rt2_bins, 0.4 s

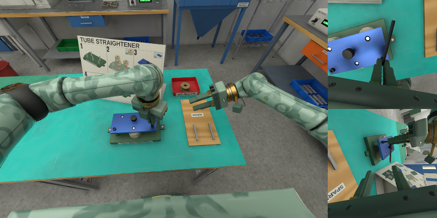R 449 -149 142, 0 90 -43, 0 43 90, 45. L 401 24 115, 0 0 -100, -47 -88 0, 5. Base. Head -4 54. Camera 135 -5 555, 59 -4 -81, -7 -100 0

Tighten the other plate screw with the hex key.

0 128 128 128 128 128 128 150 126 126 128 129 128 127 255 128 128 128 128 128
